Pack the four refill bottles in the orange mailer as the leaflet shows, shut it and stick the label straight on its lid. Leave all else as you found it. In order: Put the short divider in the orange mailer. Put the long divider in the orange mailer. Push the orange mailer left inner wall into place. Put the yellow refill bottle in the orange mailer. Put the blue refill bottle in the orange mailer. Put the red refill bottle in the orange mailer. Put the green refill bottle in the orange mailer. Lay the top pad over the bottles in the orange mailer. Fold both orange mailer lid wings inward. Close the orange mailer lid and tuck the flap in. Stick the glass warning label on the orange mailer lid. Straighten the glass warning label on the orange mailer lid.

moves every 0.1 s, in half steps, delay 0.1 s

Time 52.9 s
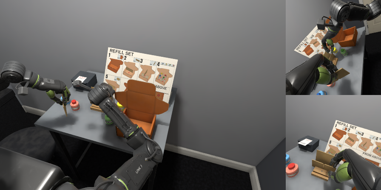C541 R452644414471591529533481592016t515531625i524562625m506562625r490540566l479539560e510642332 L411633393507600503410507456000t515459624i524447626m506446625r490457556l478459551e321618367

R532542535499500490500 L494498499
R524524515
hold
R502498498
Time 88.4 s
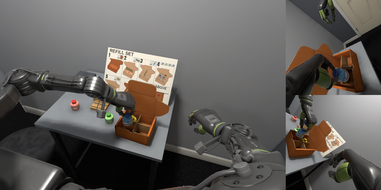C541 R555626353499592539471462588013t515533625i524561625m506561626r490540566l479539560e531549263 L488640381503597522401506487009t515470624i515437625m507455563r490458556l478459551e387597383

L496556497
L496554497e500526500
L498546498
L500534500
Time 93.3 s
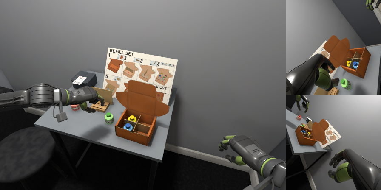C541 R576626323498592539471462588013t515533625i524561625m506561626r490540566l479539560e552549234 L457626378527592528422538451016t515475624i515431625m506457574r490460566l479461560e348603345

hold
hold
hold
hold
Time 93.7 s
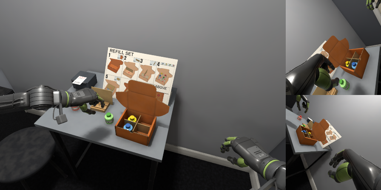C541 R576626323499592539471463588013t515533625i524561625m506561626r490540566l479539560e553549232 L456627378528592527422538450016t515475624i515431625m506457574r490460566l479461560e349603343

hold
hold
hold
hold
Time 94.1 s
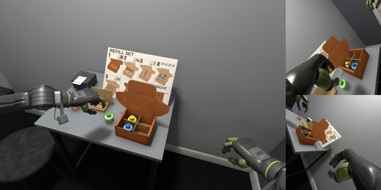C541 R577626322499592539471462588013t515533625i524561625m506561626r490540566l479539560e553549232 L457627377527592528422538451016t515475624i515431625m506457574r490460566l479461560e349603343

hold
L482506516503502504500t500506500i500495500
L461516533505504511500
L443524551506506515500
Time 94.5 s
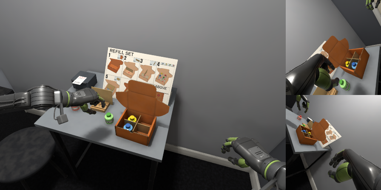C541 R577626322499592539471462588013t515533625i524561625m506561626r490540566l479539560e553549232 L456628379527592528421538452017t515476624i515430625m506457574r490460566l479461560e349603343

L433528562510508517500
L428532567510508519500
L426534569509508521500
L426532569511508522500
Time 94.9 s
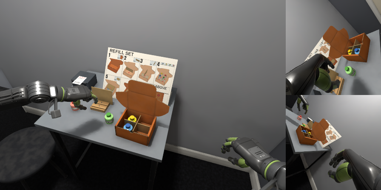C541 R577626322499592539471462588013t515533625i524561625m506561626r490540566l479539560e553549232 L442634392516593533414530458024t515481624i515426625m506457574r490460566l479461560e343603339

L426534569511508522500
L428534567509508521500e493498495
L428532567510508519500
L430530567511508520500
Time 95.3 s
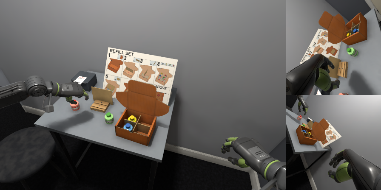C541 R577626323499592539471462588013t515533625i524561625m506561626r490540566l479539560e553549232 L426642407503592539408518465025t515481624i515426625m506457574r490460566l479461560e341604337

L433532562510508519500
L447524549508508515500
L461516535507506511500
L480506517505502507500
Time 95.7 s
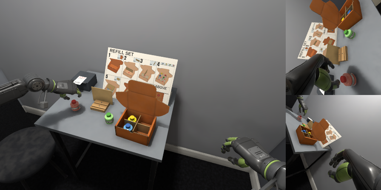C541 R577626323499592539471462588013t515533625i524561625m506561626r490540566l479539560e553549232 L412648421494589545405508471025t515481624i515426625m506457574r490460566l479461560e342606338

hold
L498498498
hold
L498502500
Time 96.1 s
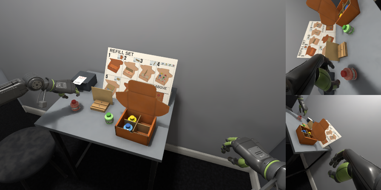C541 R577626323499592539471462588013t515533625i524561625m506561626r490540566l479539560e553549232 L410649423492588547404506472025t515481624i515426625m506457574r490460566l479461560e342606338

L498518500
L498536498
L498542498
L498536498502500502500
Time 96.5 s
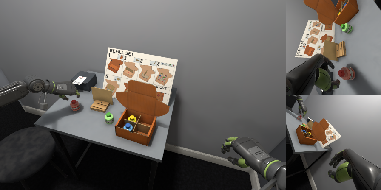C541 R577626323499592539471462588013t515533625i524561625m506561626r490540566l479539560e553549232 L409654423492588547404506472025t515481624i515426625m506457574r490460566l479461560e342608338

L500518500
L500504498
hold
L498498498t500494500i500506500
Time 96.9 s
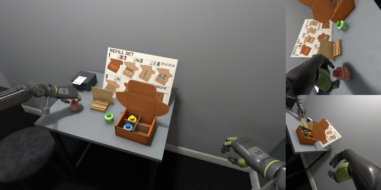C541 R577626323499592539471462588013t515533625i524561625m506561626r490540566l479539560e553549232 L409659423491588547404505472025t515481624i515426625m506457574r490460566l479461560e343610338

Lt500488500i500512500
Li500512500
Lt500491501i500506500
Lt500502500
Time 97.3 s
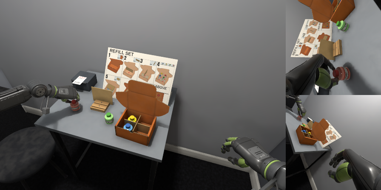C541 R577626323499592539471462588013t515533625i524561625m506561626r490540566l479539560e553549232 L409659423491588547404505472010t515471624i515435626m506457574r490460566l479461560e343610338

Lt501495498i501509497m500500499r500500499l500500499
Lt502487495i503517494m500500497r500500497l500500497
Lt503480493i504521492
Lm500500497r500500497
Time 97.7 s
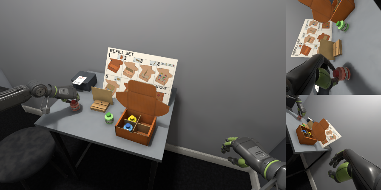C541 R577626323499592539471462588013t515533625i524561625m506561626r490540566l479539560e553549232 L409659423491588547404505472009t515471624i515438625m506456572r490460564l479461558e343610338

Lt502480494m500500497r500500497l501499498
Lm500500497l501499498
Lm500500497r500500497l501499498
Lm500500497r500500497l500500498
L500492498
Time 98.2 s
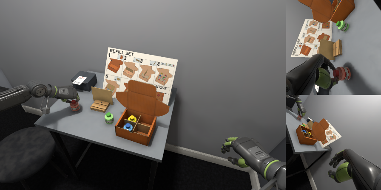C541 R577626323499592539471462588013t515533625i524561625m506561626r490540566l479539560e553549232 L409659423491588547404505472008t515471624i517438625m507456569r490460561l479460555e343610338

L505472495m500500497r500499497l500500498e498484500
L514448488e500476502
L538444471500498500500m500500497l500499498e503476504
L565448454e511478510
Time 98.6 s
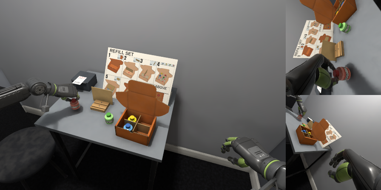C541 R576626323499592539471462588013t515533625i524561625m506561626r490540566l479539560e553549232 L411654422491588547404505472008t515470624i517438625m507456565r490460558l479460553e342607338

L580454446500498500500m500499498r499499499e518480515
L584452447
L582456444
L582454444500498500500r500498499l500499499
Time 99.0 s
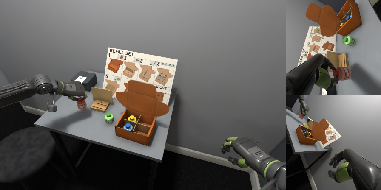C541 R577626323499592539471462588013t515533625i524561625m506561626r490540566l479539560e553549232 L427644412490588547405505471009t515470624i517438625m507455563r490459556l478459551e346603341

L582456444
L584458447
L589466451e563474529
L594472458500498500500
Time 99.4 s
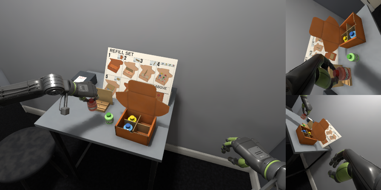C541 R577626323499592539471462588013t515533625i524561625m506561626r490540566l479539560e553549232 L445635401490588547405505470009t515470624i517438625m507455563r490457556l478458551e356599347

L599484467
L602492473
L601502481
L603508485502498498500t503480493e601496514
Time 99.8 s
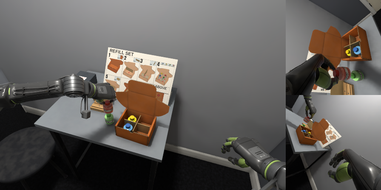C541 R577626323499592539471462588013t515533625i524561625m506561626r490540566l479539560e553549233 L467632393489588546405505469009t515470624i517438625m507455563r490457556l478458551e374595353

L603510487
L603510487
L601512487
L596510489
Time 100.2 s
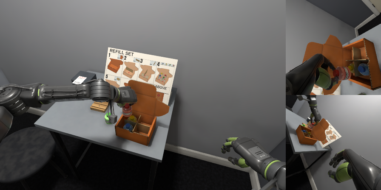C541 R577626323499592539471462588013t515533625i524561625m506561626r490540566l479539560e553549232 L490634391489588546405505468009t516470624i517438625m507455563r490457556l478458551e396595354

L578506492500500498500
L553504493e560498486
L525500497
L504498499
